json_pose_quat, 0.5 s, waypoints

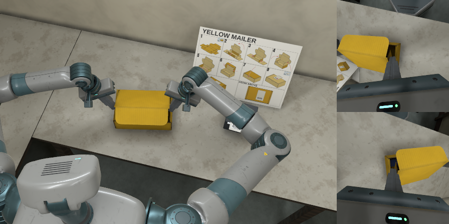R 601 -133 128, 3 31 -95, 8 95 31, 0. L 569 104 129, 10 -29 -95, -32 90 -30, 0. Base. Camera -73 -227 1396, 46 7 -89, 17 -99 1
{"right": {"position": [0.601, -0.133, 0.128], "rotation": [0.007, 0.039, 0.987, 0.155], "gripper": 0.000}, "left": {"position": [0.569, 0.104, 0.129], "rotation": [0.027, -0.167, 0.974, -0.152], "gripper": 0.000}, "base": [0.000, 0.000, 0.000]}

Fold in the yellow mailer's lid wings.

{"right": {"position": [0.623, -0.158, 0.162], "rotation": [0.006, 0.040, 0.987, 0.156]}, "left": {"position": [0.584, 0.134, 0.163], "rotation": [0.026, -0.167, 0.973, -0.154]}}
